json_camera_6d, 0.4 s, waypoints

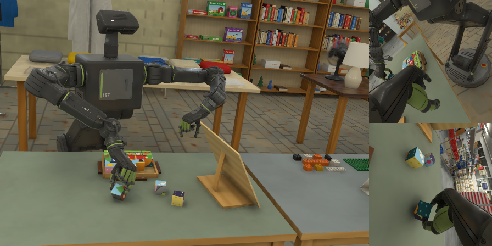R -231 232 1392, -30 94 -15, 91 23 -34, 23, tips 15 20 124, 15 72 125, 6 44 70, -10 41 62, -21 39 57. L 20 54 1804, -12 94 33, 97 3 25, 34, tips 15 -13 125, 15 -80 125, 6 -43 74, -9 -41 65, -22 -39 60. Base. Camera 742, 11 -94 -33
{"right": {"position": [-0.231, 0.232, 1.392], "rotation": [0.288, 0.238, 0.927, 0.911, 0.231, -0.342], "gripper": 0.023, "thumb": [0.015, 0.020, 0.124], "index": [0.015, 0.072, 0.125], "middle": [0.006, 0.044, 0.070], "ring": [-0.010, 0.041, 0.062], "little": [-0.021, 0.039, 0.057]}, "left": {"position": [0.020, 0.054, 1.804], "rotation": [-0.227, -0.350, 0.909, 0.967, 0.030, 0.253], "gripper": 0.034, "thumb": [0.015, -0.013, 0.125], "index": [0.015, -0.080, 0.125], "middle": [0.006, -0.043, 0.074], "ring": [-0.009, -0.041, 0.065], "little": [-0.022, -0.039, 0.060]}, "base": [0.000, 0.000, 0.000]}

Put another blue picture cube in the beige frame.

{"right": {"position": [-0.222, 0.232, 1.412], "rotation": [0.268, 0.314, 0.911, 0.912, 0.222, -0.345], "gripper": 0.008, "thumb": [0.015, 0.024, 0.124], "index": [0.015, 0.068, 0.125], "middle": [0.006, 0.044, 0.071], "ring": [-0.010, 0.041, 0.063], "little": [-0.021, 0.039, 0.057]}, "left": {"position": [0.020, 0.054, 1.805], "rotation": [-0.227, -0.350, 0.909, 0.967, 0.030, 0.253], "gripper": 0.034, "thumb": [0.015, -0.013, 0.125], "index": [0.015, -0.081, 0.125], "middle": [0.006, -0.043, 0.074], "ring": [-0.009, -0.041, 0.065], "little": [-0.021, -0.039, 0.060]}, "base": [0.000, 0.000, 0.000]}
